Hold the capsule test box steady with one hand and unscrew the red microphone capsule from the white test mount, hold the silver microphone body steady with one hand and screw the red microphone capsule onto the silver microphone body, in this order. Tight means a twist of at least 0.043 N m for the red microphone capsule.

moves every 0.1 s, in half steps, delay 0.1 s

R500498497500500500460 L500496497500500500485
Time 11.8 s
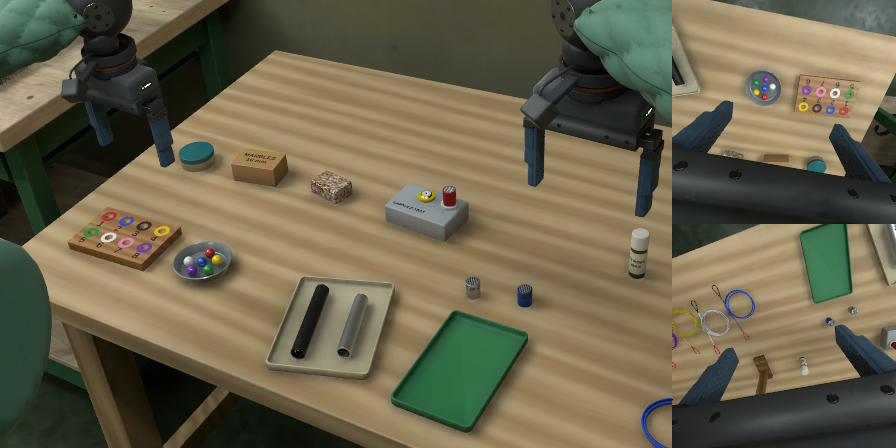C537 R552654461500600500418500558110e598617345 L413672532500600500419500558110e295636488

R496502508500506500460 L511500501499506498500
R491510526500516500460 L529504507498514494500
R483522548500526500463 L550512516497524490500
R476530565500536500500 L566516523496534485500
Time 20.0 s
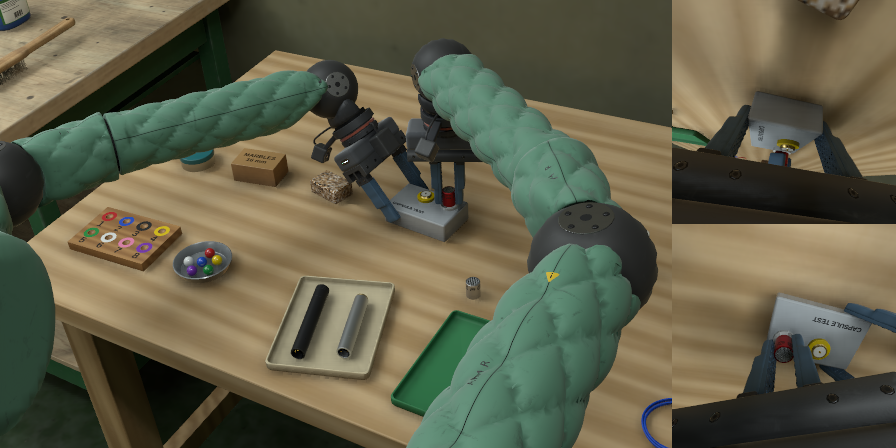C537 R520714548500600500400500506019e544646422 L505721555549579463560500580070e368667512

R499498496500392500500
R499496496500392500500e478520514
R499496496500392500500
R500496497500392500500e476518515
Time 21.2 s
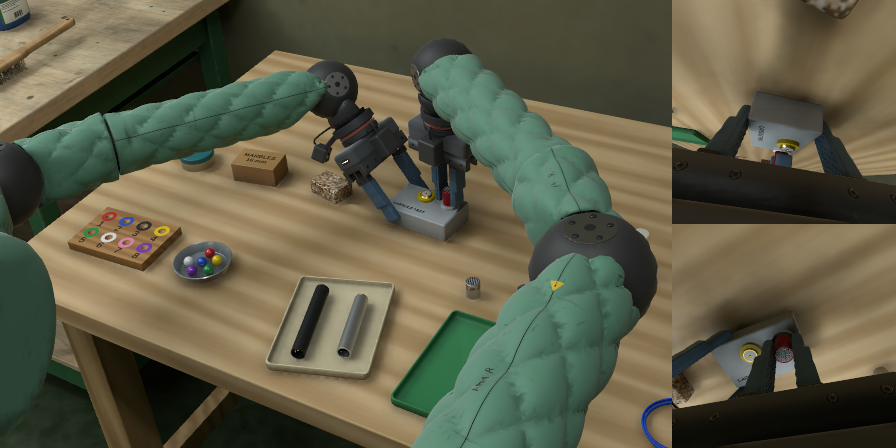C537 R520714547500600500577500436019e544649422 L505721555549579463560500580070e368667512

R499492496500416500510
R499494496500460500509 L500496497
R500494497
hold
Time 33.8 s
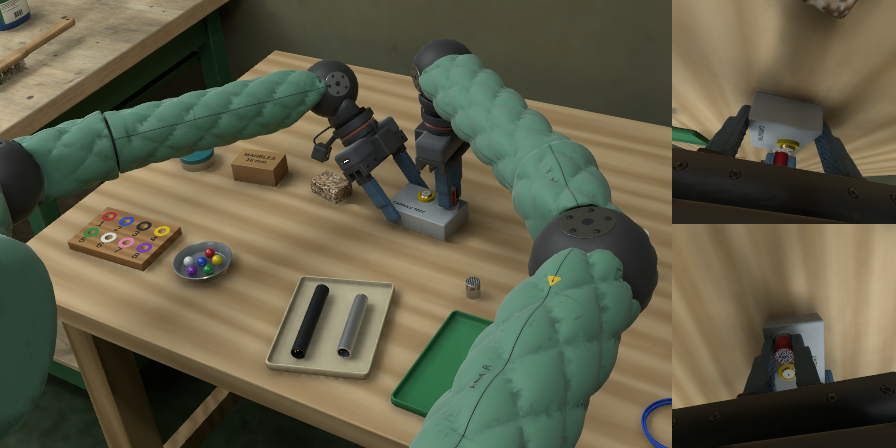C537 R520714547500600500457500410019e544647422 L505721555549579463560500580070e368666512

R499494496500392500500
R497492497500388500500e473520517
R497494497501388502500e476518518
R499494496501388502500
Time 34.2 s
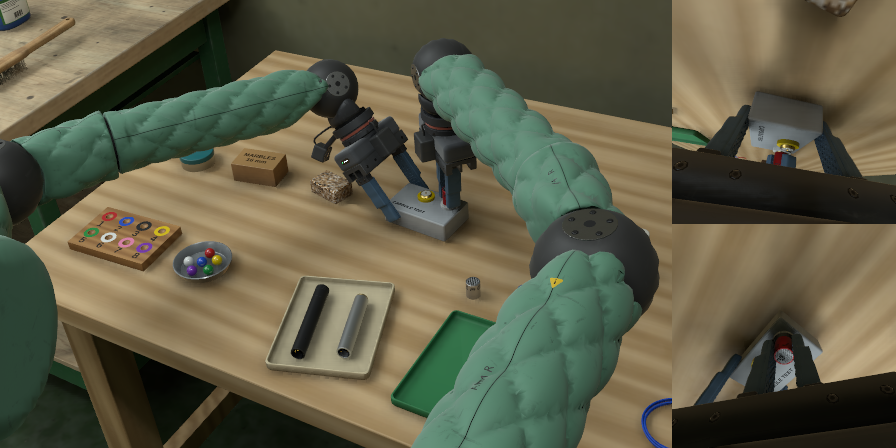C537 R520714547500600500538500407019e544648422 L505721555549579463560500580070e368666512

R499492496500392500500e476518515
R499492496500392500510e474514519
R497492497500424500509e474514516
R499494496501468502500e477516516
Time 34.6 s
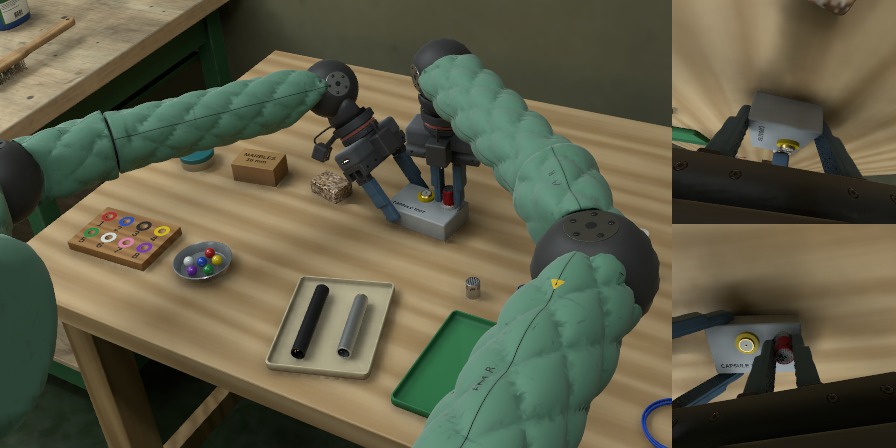C537 R520714547500600500594500467019e544648422 L506721555549579463560500580070e368666512

R502496496
R503496497500502500500
R500496497500534500500
R499496496500578500500
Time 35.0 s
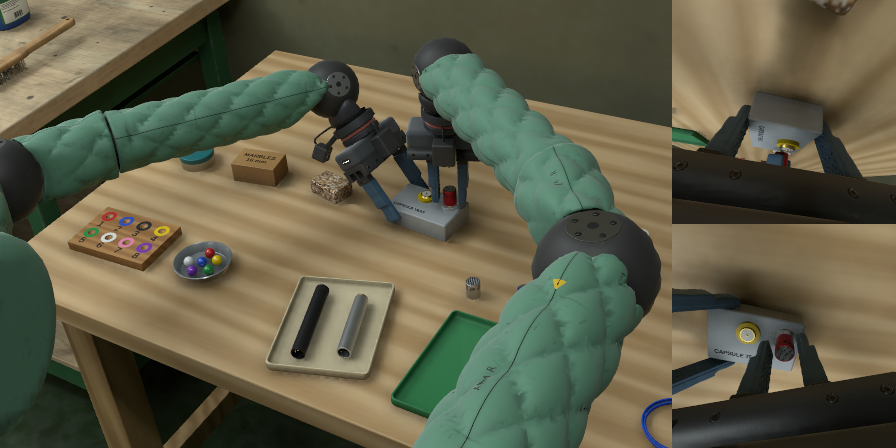C537 R520714547500600500598500480028e544648422 L506721555549579464560500580070e368666512

R500498497498604501500e474512516
R500498497500610500500
R500496497500610500500e474508516
R500496497500608500500 Le519518497
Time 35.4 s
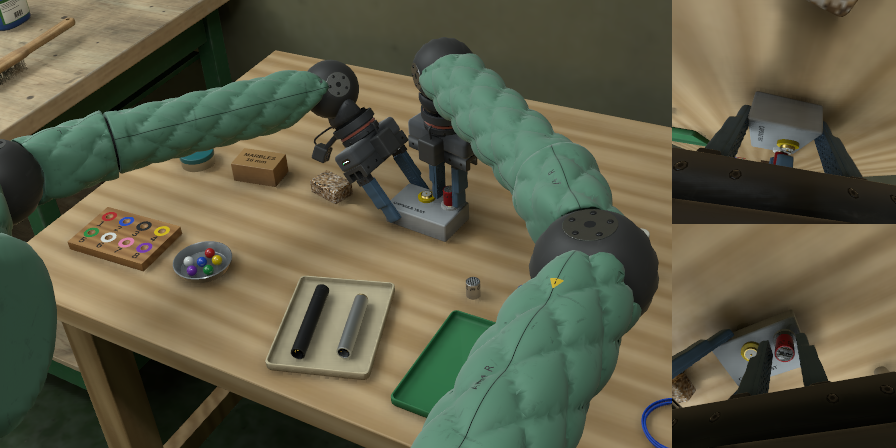C537 R520714547500600500562500421028e544648422 L506721555549579464560500580070e368666512

R500496497500610500500
R499498496500612500500e474514516 Le520514499
R502496496500612500500
R500494497500610500500e474510516 Le520510499
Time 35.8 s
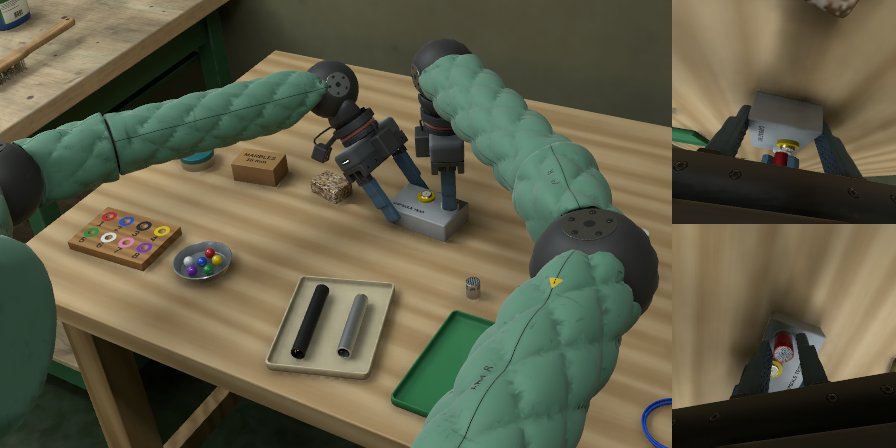C537 R520714547500600500483500401028e544647422 L506721555549579464560500580070e368667512

R499498496500610500500
R500496497500608500500e473512517
R502498496498610501500
R500496497500612500500e473510515
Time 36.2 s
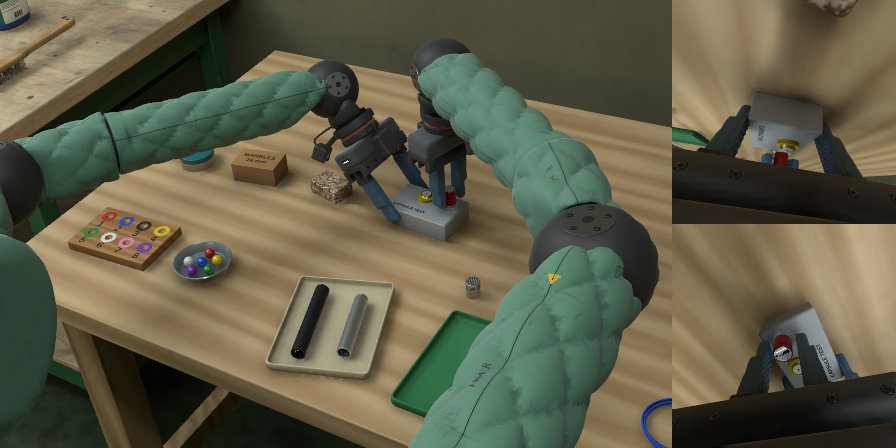C537 R520714547500600500416500446028e544646422 L506721555549579464560500580070e368667512

R499500496500612500500
R499496496500610500500e474510516 Le521510500
R500498497500612500500
R500494497500610500500e473510517
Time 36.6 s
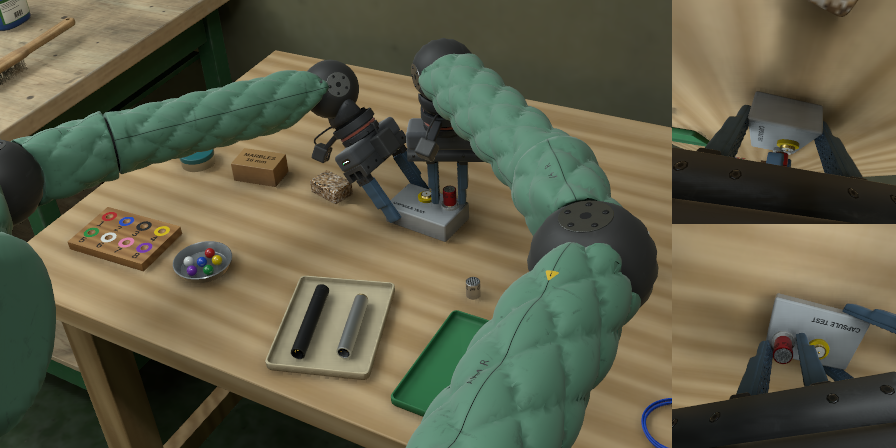C537 R520714547500600500404500527028e544645422 L506721555549579464560500580070e368666512

R500496497500610500500
R500494497500608500500e475512513
R499496496500608500500
R500496497500610500500e475510513
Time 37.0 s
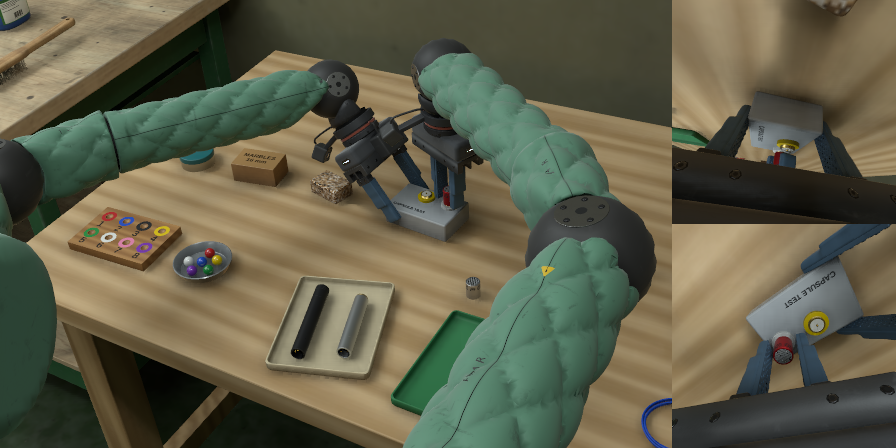C537 R520714547500600500455500589028e543644422 L506721555549579464560500580070e368666512

R499498496500610500500
R500496497502608499500e474508516
R500498497500608500500
R500496497500608500500
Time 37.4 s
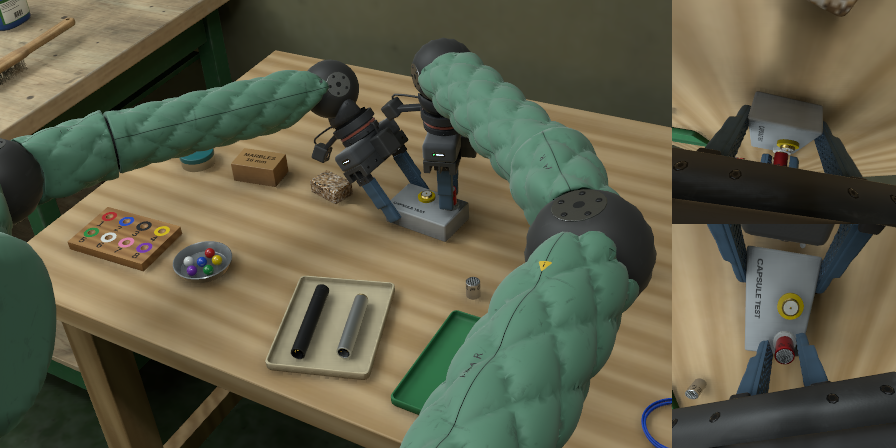C537 R520714547500600500537500593028e543642422 L506721555549579464560500580070e368666512

R500496494500576500500e478512514
R500496494500532500500
hold
hold
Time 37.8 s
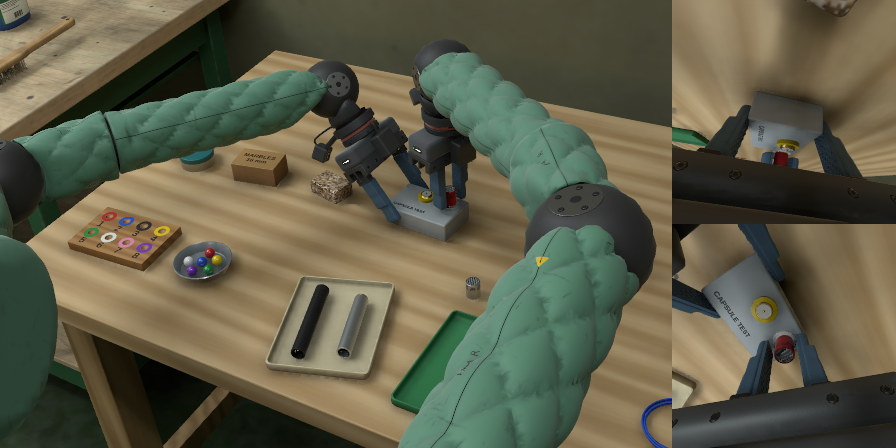C537 R520714547500600500580501560028e543641422 L506721555549579464560500580070e368666512

R500498497500500500487
hold
hold
hold
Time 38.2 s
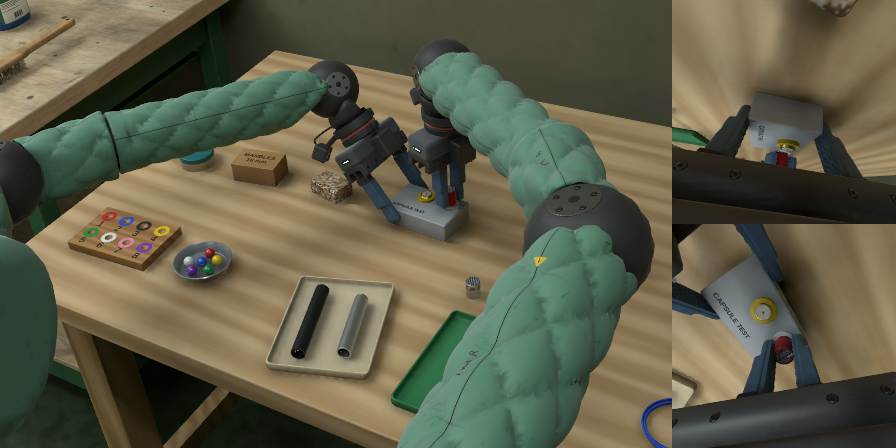C537 R520715547500600499580501560019e543641423 L506721555549579463560500580070e368666512

R499496496503498500500
R499496496503466500494
R500496497500422500500
R500496497500398500500e474526519
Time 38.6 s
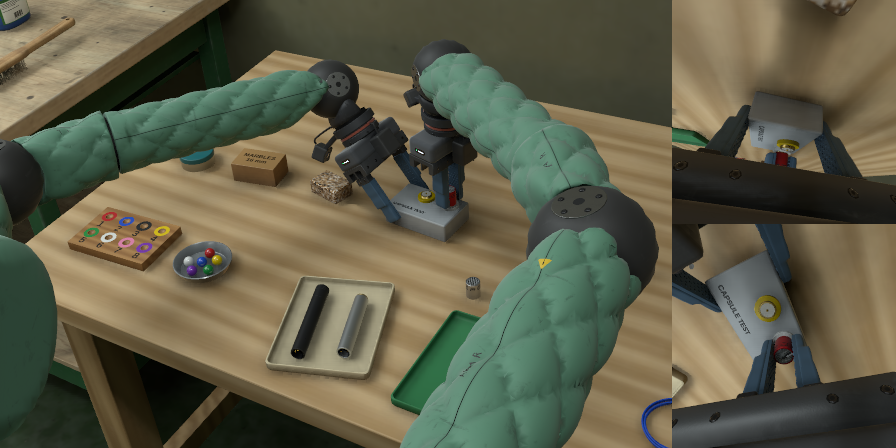C537 R520714547500600500567500574019e543641422 L506721555549579464560500580070e368666512

R499496496500394500500
R499494496500392500500e476524515
R500496497500388500500
R500496497500392500500e474524516
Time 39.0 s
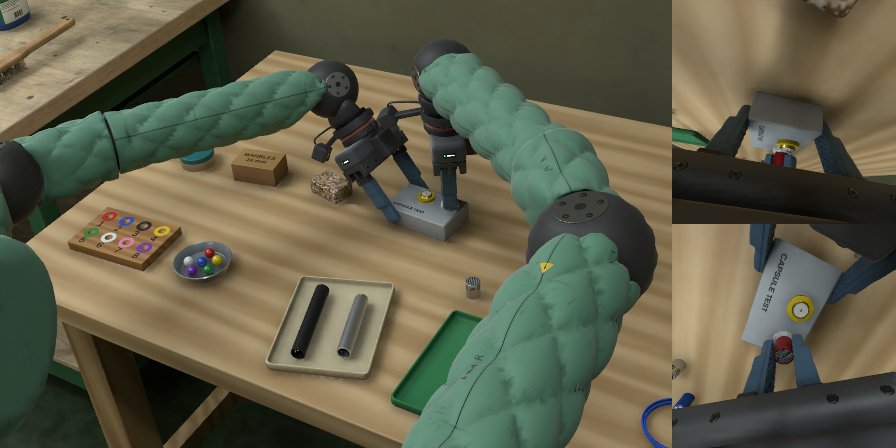C537 R520714547500600500491500600019e543643422 L506721555549579464560500580070e368666512

R500496497501392502500
R500494497501390502500e478522514
R500496497500392500500
R500494497500390500500
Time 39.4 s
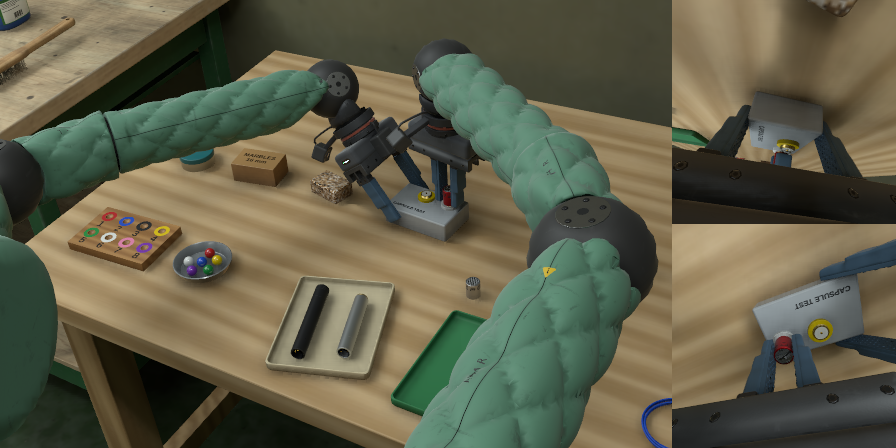C537 R520714547500600500420500560019e544644422 L506721555549579464560500580070e368666512

R499496496501390502500e479520512
R500496497501390502500
R500494497500388500500
R500494497500392500500e475520513
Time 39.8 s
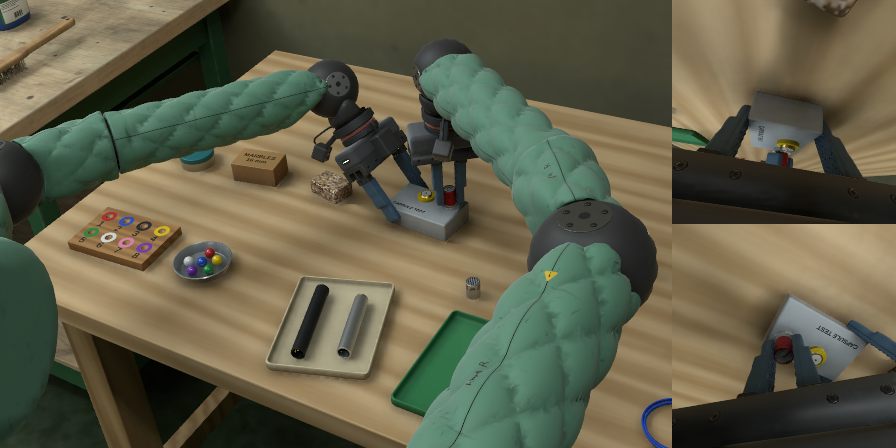C537 R520714548500600500402500481019e544646422 L505721555549579464559500580070e368666512

R499496496501390502500
R499494496501390502500e479522512
R500496497501390502500
R499494498500390500500e474516516 Le521508500
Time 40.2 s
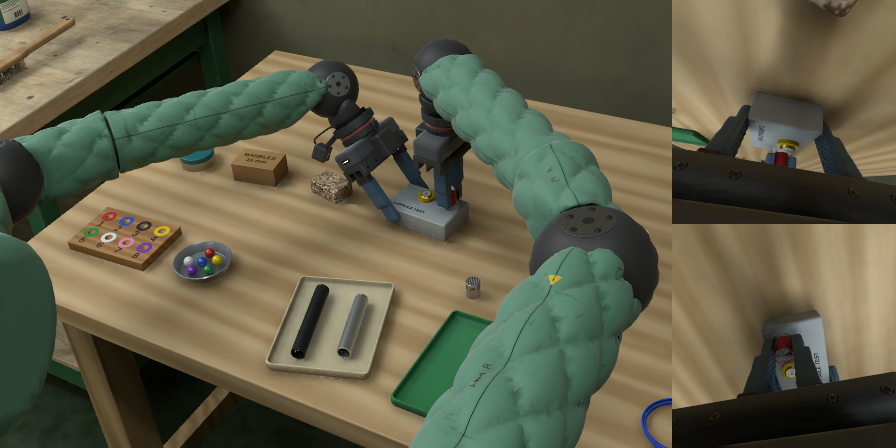C537 R520714547500600500448500414019e544647422 L506721555549579463560500580070e368666512

R499494498500392500500 Le519520497
R499492498501388502500
R499494496501390502500e478520514
R500494494501390502500
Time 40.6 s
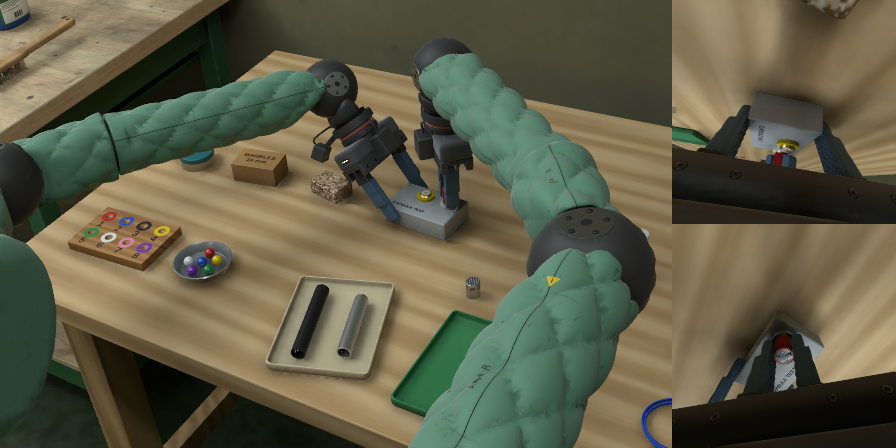C537 R520714548500600500529500404019e544648422 L505721555549579463560500580070e368667512

R500490497501390502500e476518515
R500492497501390502500e476514515
R499492496503390500510e477510516
R499492496503424500509e480516514
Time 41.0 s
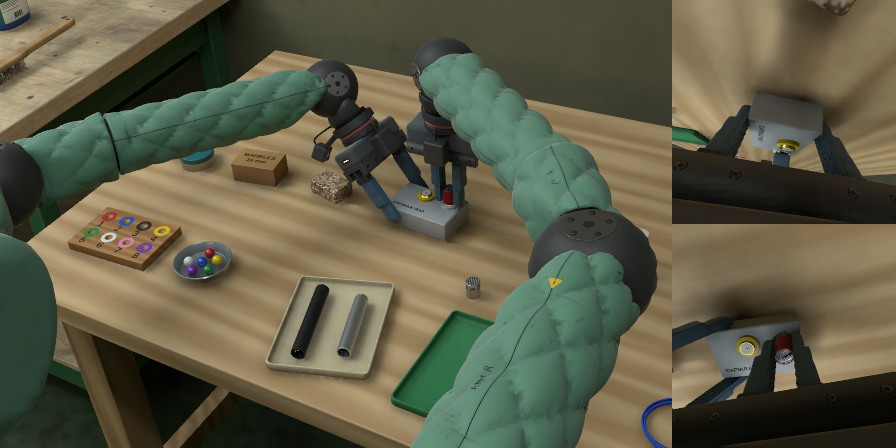C537 R520714547500600500590500457019e544648422 L506721555549579463560500580070e368667512

R500492497501468502500
hold
R500498497500502500500
R499498496500534500500
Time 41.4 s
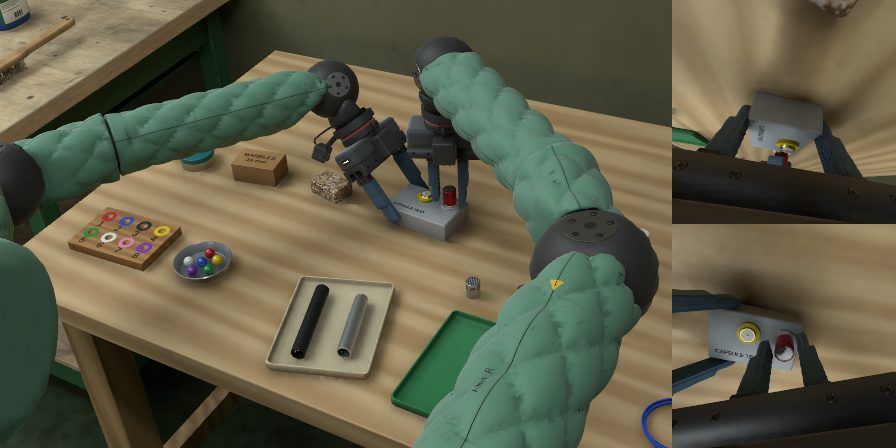C537 R520713548499600500598501480028e544648422 L506721555549579464560500580070e368667512

R499498496500578500500e476514515
R502498496500602500500
R500496497500610500500e474510516
R500498497500608500500
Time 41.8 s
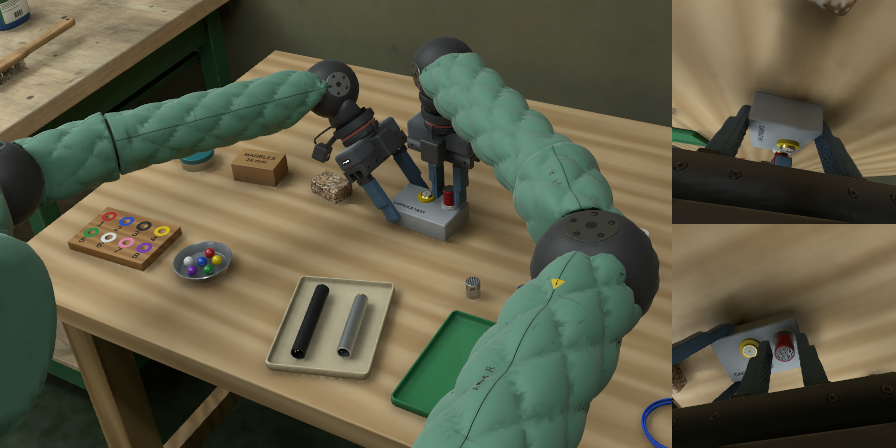C537 R520714547500600500570500429028e544648422 L506721555549579464560500580070e368667512

R500494497500612500500e473510517 Le520512499
R499498496500610500500
R500496497500608500500e474510516 Le520512499
R500496497500612500500
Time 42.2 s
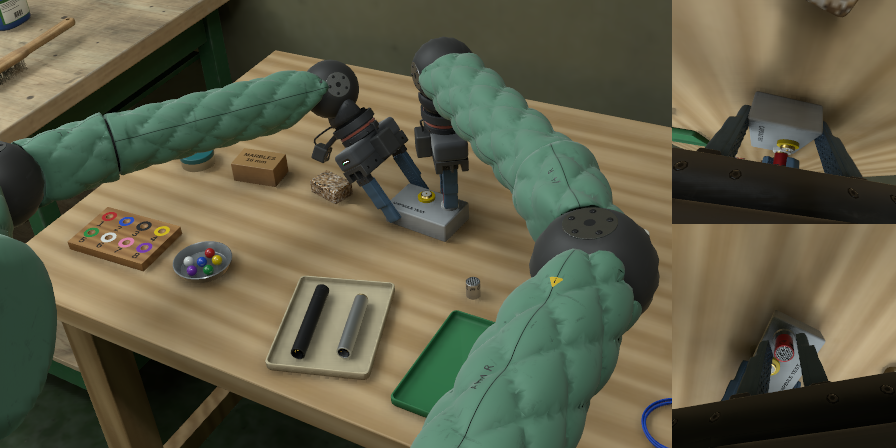C537 R520714548500600500493500400028e544647422 L506721555549579464560500580070e368667512

R500496497500608500500e473514517
R499498496498610501500
R499496496500612500500e473512517
R499498496500612500500
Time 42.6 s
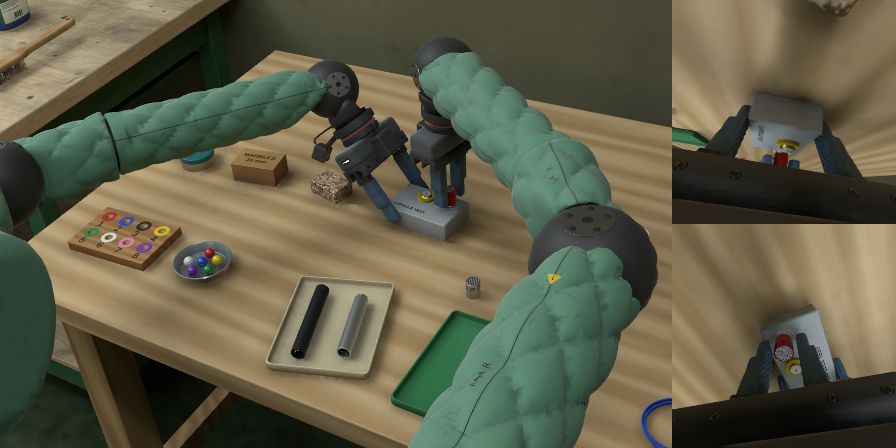C537 R520714548500600500422500438028e544647422 L506721555549579464560500580070e368667512

R500496497500608500500e473506515
R502496496500610500500
R500494497500610500500
R500496497500610500500e473514517
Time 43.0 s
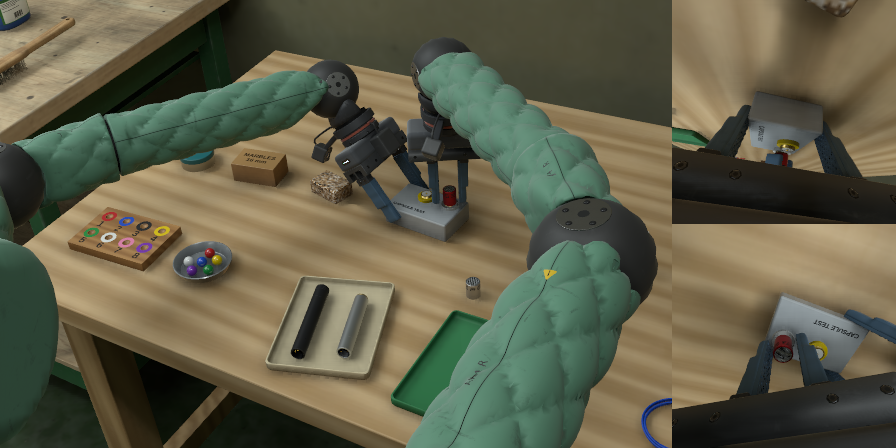C537 R520714547500600500401500517028e544645422 L506721555549579464560500580070e368668512

R500498497500608500500
R502496496500610500500e474510516
R500498494500608500500
R500494497500610500500e475510513
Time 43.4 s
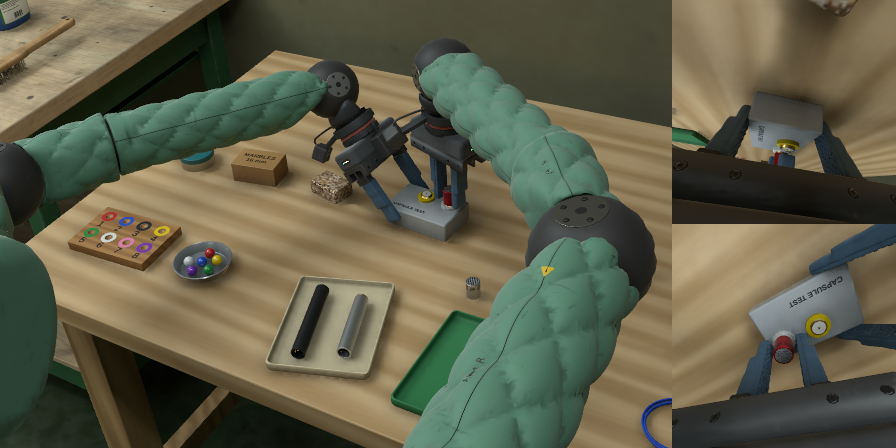C537 R520714547500600500446500584028e543644422 L506721555549579464560500580070e368667512

R499498496500610500500
R500496497500612500500e475510513
R500498497500610500500
R500496497502576499500
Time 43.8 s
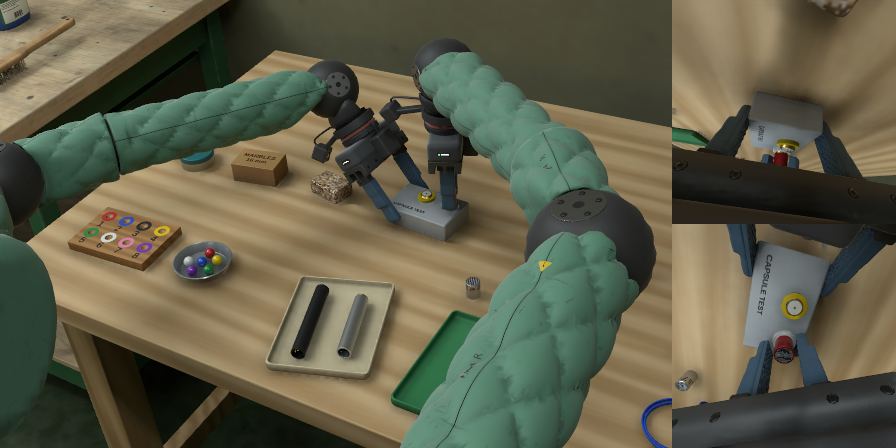C537 R520714547500600499516501599028e543643422 L506721555549579464560500580070e368667512

R499498496500534500500
hold
R499496496500500500487
hold
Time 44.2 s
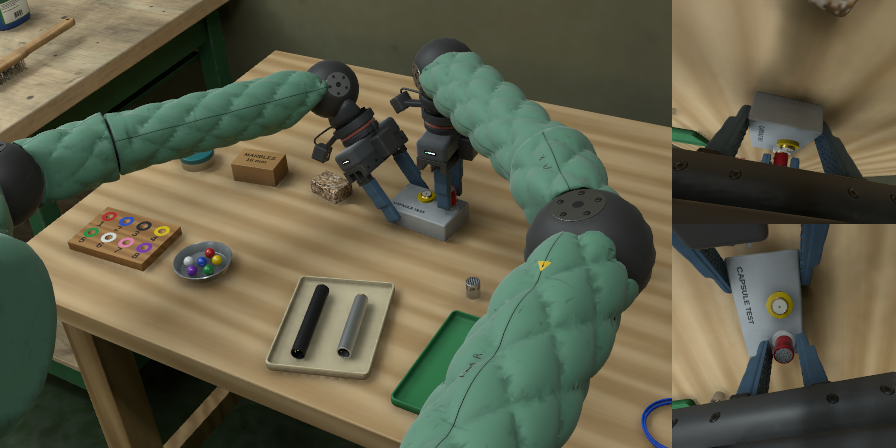C537 R520714547500600499549501587028e543642422 L506721555549579464560500580070e368667512

R500496497
hold
R500496497501498502500
R500496497501466502494
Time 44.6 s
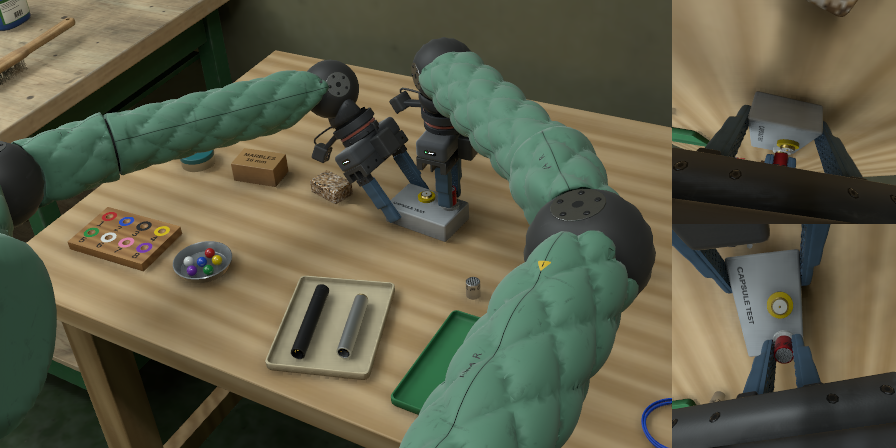C537 R520714547500600500549501587019e543642422 L506721555549579464560500580070e368667512

R500496497502422499500e476518515
R499496496502396499500
R499496496500390500500e476524515
R500496497500392500500
